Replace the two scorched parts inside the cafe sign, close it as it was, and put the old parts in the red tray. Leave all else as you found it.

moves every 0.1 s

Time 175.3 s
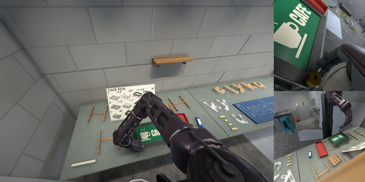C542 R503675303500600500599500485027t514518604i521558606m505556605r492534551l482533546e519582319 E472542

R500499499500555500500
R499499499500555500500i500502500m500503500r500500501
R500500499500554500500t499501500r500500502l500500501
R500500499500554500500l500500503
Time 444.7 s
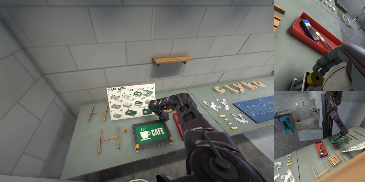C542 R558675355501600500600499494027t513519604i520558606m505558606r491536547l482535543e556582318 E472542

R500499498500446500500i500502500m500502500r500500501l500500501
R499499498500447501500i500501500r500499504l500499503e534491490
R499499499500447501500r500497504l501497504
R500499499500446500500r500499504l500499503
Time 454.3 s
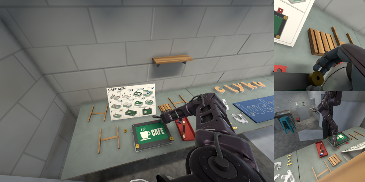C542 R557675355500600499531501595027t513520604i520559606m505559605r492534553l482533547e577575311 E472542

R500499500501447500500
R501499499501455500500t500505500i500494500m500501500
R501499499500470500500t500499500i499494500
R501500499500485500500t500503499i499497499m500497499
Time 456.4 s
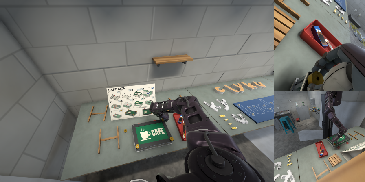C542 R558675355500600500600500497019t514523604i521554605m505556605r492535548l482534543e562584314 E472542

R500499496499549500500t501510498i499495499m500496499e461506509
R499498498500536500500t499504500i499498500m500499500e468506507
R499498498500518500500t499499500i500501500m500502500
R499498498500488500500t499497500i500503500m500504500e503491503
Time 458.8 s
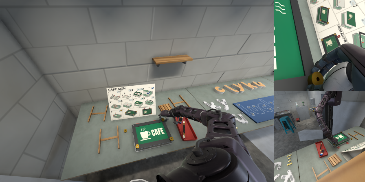C542 R557676355500600500416500554021t513522605i521554606m505556606r492534555l482533550e587587296 E472542

R499499500500521500500i499497498
R499498500500525500500t500503500i500498500m500499500r500500499l500500499
R500498500501519500500t500498500i500500501m500501500r500500501l500500501
R499499500501503500500t500496500i500502500m500503500
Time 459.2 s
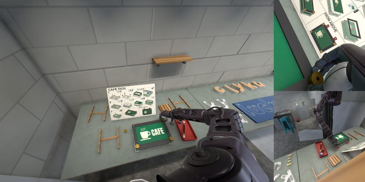C542 R557675355500600500435500576022t513522605i521555607m505557606r492534554l482533549e589583297 E472542

R499499500500486500500t500494500i500504500m500504500l500500501
R499499499499472500500m500503500
R499499499500465500500t500505500i499498500m500497500
R498500499500461500500t500508500i499490499m500494500
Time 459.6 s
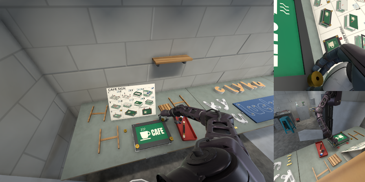C542 R557675355500600500413500549028t513518605i521558607m505560606r492534555l482533550e586588297 E472542

R498499500500459500500
R498499499500467500500t500502500i500496499m500494500
R499499499500480500500t500506498i499495498m500498499
R500500499500502499500t500512497i499493498m500498498r500500499l500500499
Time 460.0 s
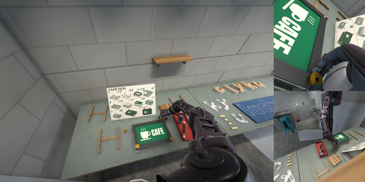C542 R557675355500600500400500506020t514521605i521553606m505554606r492534555l482533550e573593303 E472542

R500499499500524499500t500516495i498491497m500496497r500500497l501500498
R500498498500538500500t500517495m500496498
R499499499500546501500t501515496l501501498
R499499499500547500500t502511497i499493498m500496499r500500499l500500499
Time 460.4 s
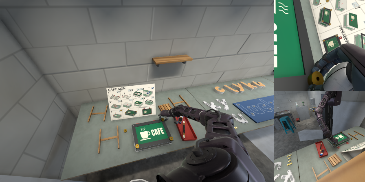C542 R557676355500600499419500558019t511523604i521553606m505556605r492534552l483533547e585588297 E472542

R499498499501535500500t501503500i500497500m500498500r500500501
R499498499501518500500t501498500i500501500m500501500l500499501
R499499500500498500500t501496500i500503500m500502500l500500501
R499499499500482500500t501495500i499505500m500504500
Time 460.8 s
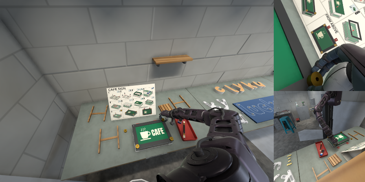C542 R557675355500600500429500571024t511520605i521555606m505557605r492534553l482533548e589583296 E472542

R499499499500470500500i500504500m500503500
R499499499500463500500t501507500i499493499m500495500r500500502l500500502
R499500500500460500500t501507500i499491499m500494500
R499500500500461500500t501507500i499491499
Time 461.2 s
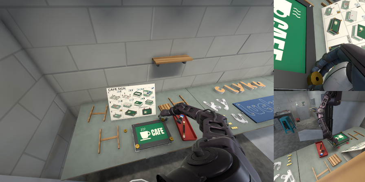C542 R557675356500600500403500525020t513522605i521554606m505555606r492534555l482533550e582591298 E472542

R499499499500470500500t500504499i499496499m500499499
R499499498500482500500t500509498i499494498m500498499r500500499l500500499
R499499498500492499500t500514496i498493497m500496498r500500497l501500498
Rt500515495i498492497
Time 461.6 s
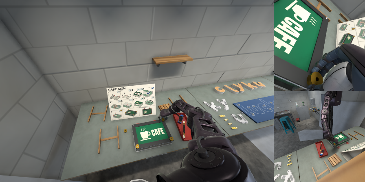C542 R557675355500600500400500502019t513522605i520553606m505555605r492534554l482533549e572594304 E472542

R499499499t500513497i499493498l501500498
R499499499500500500500t500510497i499493498m500497499r500500498l500500498
Rr500500498
Rr500500498l500500498
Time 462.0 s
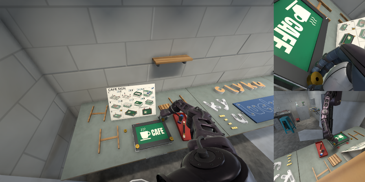C542 R557675355500600500400500502019t512522605i520553606m505555605r492534551l482533546e571594304 E472542

Ri499494498r500500498
hold
Rr500501498l500501498
R499498498
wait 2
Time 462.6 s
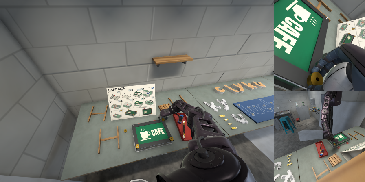C542 R557675355500600500400500502019t512522604i521553606m505555605r492535549l482534544e572594304 E472542

R499499499500517500500t500510498r499501499l500501499
R499499499500535500500
R500498498500544500500
R500498499500547500500t501511498
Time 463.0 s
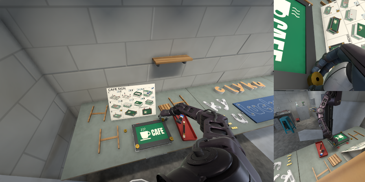C542 R557675355500600500409500542019t510523604i521553606m505555605r491536548l482535543e584590297 E472542

R499499499500543500500t503512497i498493498m500495498
R499499499501530500500t503513497i498492498m500494498r500501499
R499499499501518500500t504513497
R498499499500513500500t504511497
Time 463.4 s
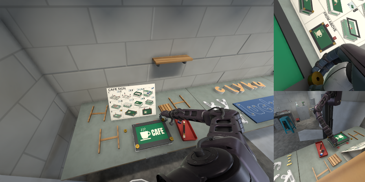C542 R557675355500600500436500576019t510524604i520553606m505556605r491536547l482535543e589582297 E472542

R498499499500512500500t504509498i499493498m500495498
R498498499500514500500
R499498499500515500500
R499499499500519500500t504512497m500495498
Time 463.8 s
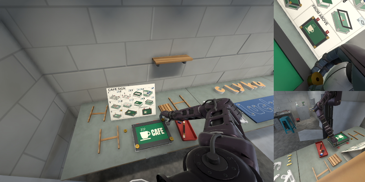C542 R557675355499600500454499589019t510523605i521553606m505555605r491536547l482535543e585575304 E472542

R498498499500530500500
R499498500500541499500i498493498e489497510
R500499499499550499500t505514496m499494498e491506505
R500499498499555499500m499495498
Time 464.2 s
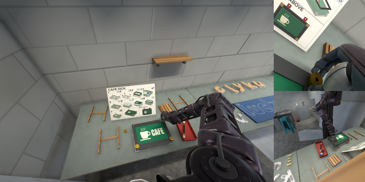C542 R557675356499600501508499600019t511522605i520553606m505555605r491536547l482535543e581574308 E472542

R499500498499558499500
R499500498499557500500t502514496i499492497
R499499498500557500500e471513512
R499499498500558500500
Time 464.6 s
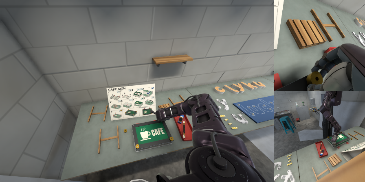C542 R558675355499600500580500560019t513523605i521554606m504555605r491536547l482535543e571579313 E472542

R499499498499558499500e465513511
R499499498499558500500
R500499497499558500500e461513508
R499500497500554500500t501509498i498494499m500497499e458512506
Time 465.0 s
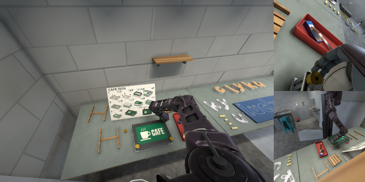C542 R558675355500600500598500480018t513523605i521553605m504554605r491536547l482535543e556584316 E472542

R498499498500537500500t500503499i499498500m500499500
Rt499499500i500501500m500502500
R500499498500484500500t500496500i500503499m500503500
R500499498500459500500t500496500i500503499m500504500e524478505
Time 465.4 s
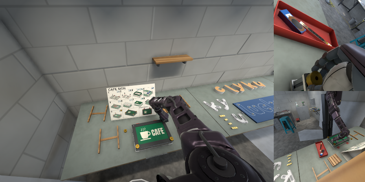C542 R558675355500600500591500458022t513521605i521556606m504556605r491536547l482535543e551586317 E472542

R500499498500447500500
R500500497500446500500t500499500i500503500m500501500r500500501l500500501e533484496
R499500498500446501500i499502500r500500503l500499503e538493489
R499499499500446501500m501500500r500499504e539495485
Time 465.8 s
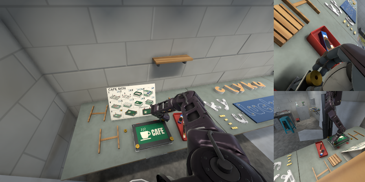C542 R558675355501600500597500524028t513519605i521559605m504559605r491536547l482535543e564578317 E472542

R499499500500446500500r500498505l501498504
R499499499501446500500t500501500r500499503l500500503
R500499499501446501500
R500499499500446501500t500506500i500496500m500496500r500499503l500500503
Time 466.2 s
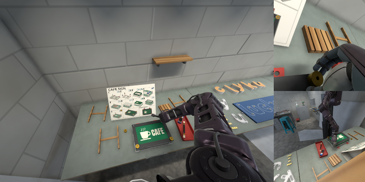C542 R557675355500600500542500591027t513519605i520559605m505559605r491535553l482534548e577575311 E472542

R500500499500447500500l501499502
R500499500500452500500t500505500i500496500m499500500
R501499499500466500500t500500499i500495500m500501500
hold
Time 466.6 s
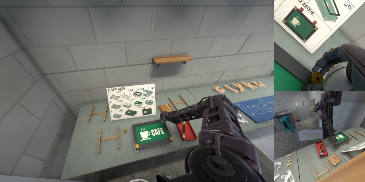C542 R557675355500600500481500598022t513523605i520556605m505558605r492534555l482533550e584574306 E472542

R500499500501514500500t500504499i499499499m500497499
R499500500500538500500t500509498i499497498m500495498r500500499l500500498
R500500500500550500500t501508499i499498499m500496499r500500497e482504513
R500500499500554500500t502509498i499497499l501500498
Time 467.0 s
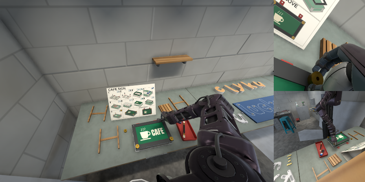C542 R557675355499600500519500598020t512524604i520555605m505557605r492534554l482533549e581575309 E472542

R500499500500555499500t502509498i499496499m500496499l501500498
R500500499499555499500t502510498i499495499m500495499r500500498e472512513
R500500499500555499500t501512497m500495498r500500498l500500498
R500499499500555499500t501510497r500500498l500500498
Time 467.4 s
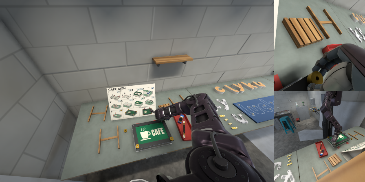C542 R557675355500600500584500555019t513524604i520555605m505557605r492533551l483533547e570579313 E472542

R500500498500555500500t501509498i499496499m500496499r500500498
R500500498499554500500t501510497r500500498l500501498e467514507
R501500497499554500500t501512497i499495499r500501498e461510508
R500500497500550500500t500509498i499496499m500497499e459510507
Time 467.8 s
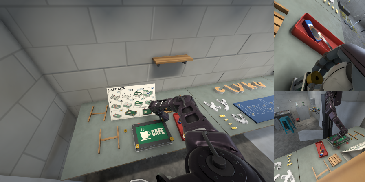C542 R558675355500600500598500478019t513524604i520555605m505556605r492534549l482533544e556585316 E472542

R499499497500535500500t500503500i500499500m500499500r500500501l500499501
R499499498500519500500t500499500i500501500m500502500l500499501e480508500
R500500498500507500500t500497500i500503500m500504500
hold
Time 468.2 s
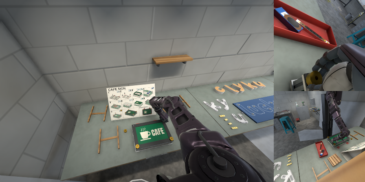C542 R557675355500600500584500446023t513522605i521557605m505558605r492534550l482533545e547588317 E472542

R500499498m500501500
hold
Rt500499500r500500502l500500501
Rl500500502
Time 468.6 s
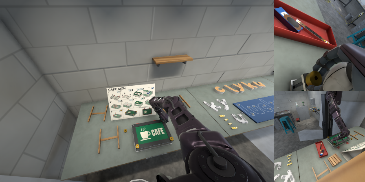C542 R557675355500600500584500446026t513520605i521559605m505559605r492533551l482533546e547588317 E472542

hold
R500499500500487500500r500500502l500500502
R500499500500467500500t499499500r500500503l500500502
R499499499500453500500i499500500l500500502
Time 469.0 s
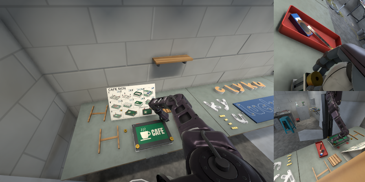C542 R558675355500600500594500465026t513520605i521559605m505559605r492533553l482533548e551584318 E472542

R499499497500447500500l501500501
R499500497500446500500m500501500r500500501l501500501e535488493
R499500498500447501500l501500501e539495487
R500499499501447501500l500500501e539496484
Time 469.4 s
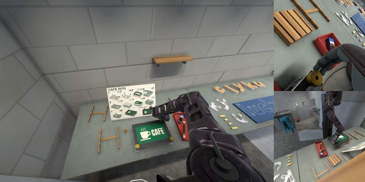C542 R558675355500600499591500541027t512519605i520559605m505559605r492533555l482533549e565578316 E472542

R499499499501446500500
R499499499501446500500
R499500499500446500500
R500499499500446500500t500506500i500495500m500495500
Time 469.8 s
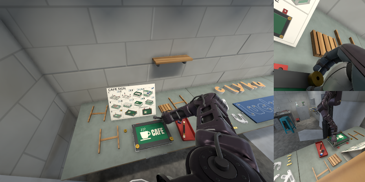C542 R557675355500600500534500594027t512519605i520559605m505560605r492533555l482533550e578575310 E472542

R500499500500448500500
R501499500500457500500i500495500m500498500
R501500499500473500500t500501500i500499500
R500500499500497500500t500506498i500498499m500497499
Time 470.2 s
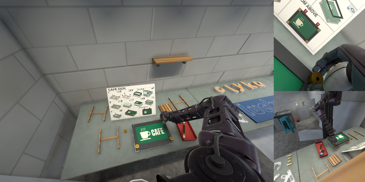C542 R557675355500600500475500597021t513523605i520556606m505558605r492533555l482533550e584574305 E472542

R499499500500525501500t500510497i499495498m500494498r500500498l500500498
R499499500500544500500t500508498m500495499l501500498
R500499500500552499500t501508498m500495498r500500497
R501500499500554499500t502509497m499494498l501501498e478509513
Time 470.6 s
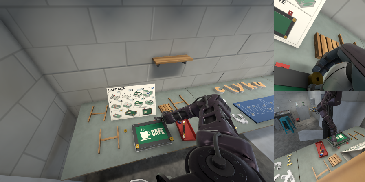C542 R557675355499600500536500593020t512524604i520555605m506557605r492533553l483533548e580575308 E472542

R501500499500555499500t502511497r500500498
R501499499500555499500t501509497r500500498l500500498
R500499498500555500500t500507498i500496499m500496498r500500498l500500498
R500499498500555500500t500509498r500500498e470513509
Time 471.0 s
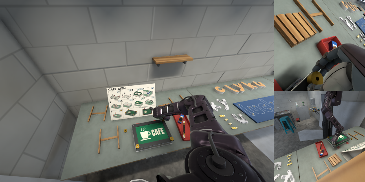C542 R558675355499600500592500539020t513524604i520555605m505556605r492533550l482533545e570581313 E472542

R500499498499554499500r500500498l500500498
R500500497499554499500t500510497i499495499m500496499r500501498l500501498e462511509
R500500496499554500500t501512497e458509509
R499499498500545500500t500506499i499497500m500499500l500501500e462510505
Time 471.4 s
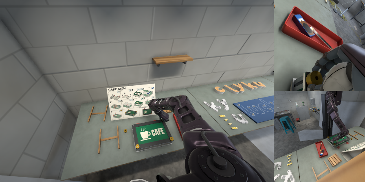C542 R558676355500600499596500471019t513523604i521555605m505555604r492534548l482534543e554585317 E472542

R499499498501529500500t499500500i500499500m500501500r500499501l500499501
R500499499501502500500t500497500i500502500m500503500r500499501l500499501e494498502
R500499498500473500500t500497500m500503500
R500499498500455500500
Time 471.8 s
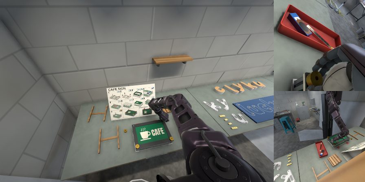C542 R558676355500600500593500464024t512521604i521557605m505558605r492533549l482533544e551584318 E472542

R500499498500448500500m500499500
R500499498500446500500t500499500i500501500m500499500r500500501l500500501e535489494
R499499499500447500500r500500503e539495487
R499499499500447501500m500501500l500500501e539497484
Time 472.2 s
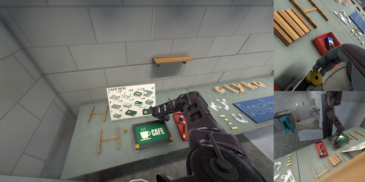C542 R558675355500600500592500539025t512520604i521558605m505558605r492533550l482533545e565579316 E472542

R499499499500447501500i499501500r500500503l500500501
R500499500501447500500t500505500i499495500m500496501r499501504l500500505
R499500499501447500500m500496501
R500500499500454500500i500494500m500496500
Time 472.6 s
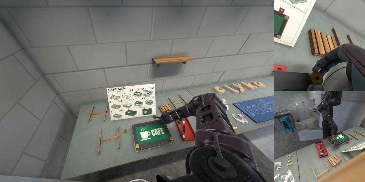C542 R557676355500600500530500595021t512523605i520556606m505557606r491534555l482533550e578576310 E472542

R500499499500469500500t501500500i500498499m500498499
R500500499500494500500t501504499i499496499m500496498l501500500
R499500499500525501500t501509497i499494498m500494498r500500497l501500498
R499500500500546500500t500512497i499493498m500493498
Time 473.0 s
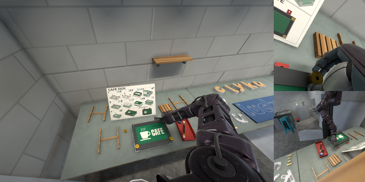C542 R557675355499600500536500593020t512524604i520556606m505556605r491534554l482533549e579575309 E472542

R500500500500553500500i499493498
R500499499500554500500r500500498l501500498
R500500498500555499500t502511497r500500498e470512512
R500500498500554499500r500500498l500500498
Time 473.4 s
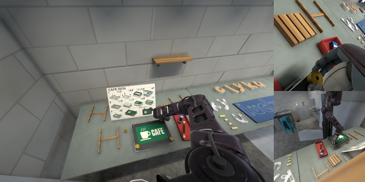C542 R557675355500600500591500541019t512524604i520555605m505556605r491534552l483533547e570580313 E472542

R500499499500554499500t502509498i499494499m500495498r500500498l500500498
R500500498499553500500t502511497m500494497r500500498e466513507
R500500497499553500500m500494498r500500498l500500498e459509509
R499499498500545500500t500506498i499497499m500497499r500500499l500500499
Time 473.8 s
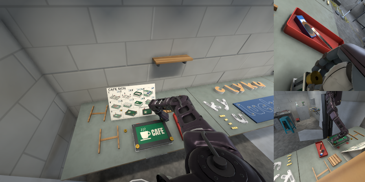C542 R558675355500600500594500466019t513523604i521555606m505555605r492534549l482533545e555585317 E472542

R499499498500529500500t499501500i499500500m500501501r500500501l500500501e474510501
R499499498500514500500t499498500i500502500m500502500
R499499498500505500500t499497500i500504500m500504500
hold
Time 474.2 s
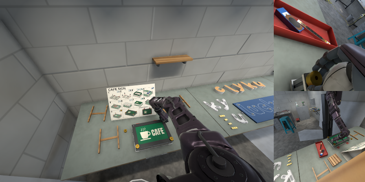C542 R557676355500600500585500447025t512521604i521558606m505558605r492534551l482533546e548588317 E472542

Rt500498500
Rr500500502l500500501
Rr500500503l501499502
Rl501500503
R501499499i499500500r500500503
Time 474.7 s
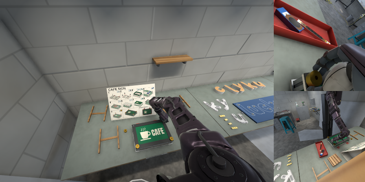C542 R557676355500600500585500448027t512519604i521559606m505559605r492534553l482533548e548588317 E472542

Rl500500502
hold
hold
R500499500501479499500
R500499500501458500500e526476507
